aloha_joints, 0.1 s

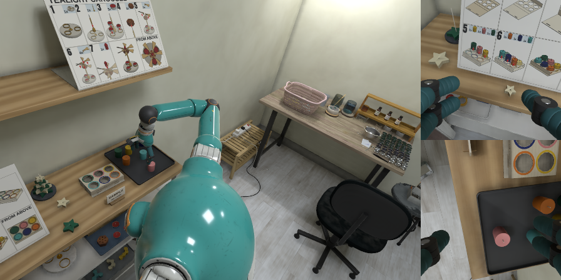R joints 15 93 7 137 91 -95 82, 306 -368 998, 14 -9 -99, 85 -51 16, 84, tips 0 -51 145, 12 50 146, -12 50 146. L joints 20 67 -3 130 -132 63 -56, 499 303 1012, 79 -20 -57, -25 -97 0, 62, tips 0 40 145, 12 -39 146, -12 -39 147. Torso joints 476. Base. Camera -37 477 1807, 6 -80 -60, -96 -20 17
[0.347, 1.178, -0.045, 2.275, -2.312, 1.092, -0.976, 0.49, 0.000, 0.040, 0.145, 0.012, -0.039, 0.146, -0.012, -0.039, 0.147, 0.262, 1.625, 0.123, 2.391, 1.587, -1.658, 1.433, 0.66, 0.000, -0.051, 0.145, 0.012, 0.050, 0.146, -0.012, 0.050, 0.146, 0.476, 0.000, 0.000, 0.000]

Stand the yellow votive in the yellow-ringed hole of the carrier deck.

[0.349, 1.177, -0.046, 2.280, -2.315, 1.097, -0.971, 0.49, 0.000, 0.040, 0.145, 0.012, -0.039, 0.146, -0.012, -0.039, 0.147, 0.243, 1.621, 0.142, 2.390, 1.586, -1.659, 1.428, 0.66, 0.000, -0.051, 0.145, 0.012, 0.050, 0.146, -0.012, 0.050, 0.146, 0.476, -0.004, -0.016, -0.039]
